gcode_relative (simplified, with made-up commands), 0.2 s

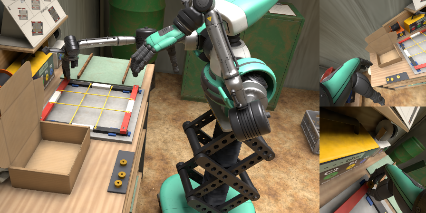R 699 -279 921, 1 0 -100, 16 -99 0, 16, tips 13 31 124, 23 63 125, 6 61 125, -10 42 56, -22 41 51. L 412 324 1268, 0 0 -100, -100 0 0, 96, tips 15 12 123, 21 -106 124, 4 -106 125, -13 -107 122, -28 -104 102. Base. Camera 589 1151 1701, -20 -81 -55, -98 18 9

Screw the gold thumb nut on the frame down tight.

T1 G91 G1 X-0.3 Y0.1 Z-0.1 A-0.1 B0.3 C0.0 S1.3
T1 M100 (thumb) 0.5 -3.9 0.4
T1 M100 (ring) 0.4 1.9 -1.0
